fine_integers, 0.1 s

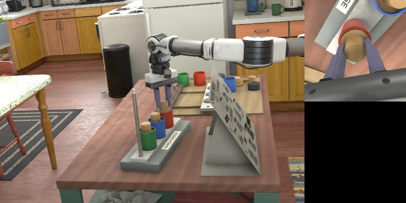R 839 104 990, 0 0 -100, 76 66 1, 32. Base. Camera 530 1575 1501, 22 -92 -31, -98 -20 -10
83875,10424,98970,13033,28567,88,3182,0,0,0

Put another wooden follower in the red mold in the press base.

83876,10423,98482,13032,28568,94,2959,-1,1,0
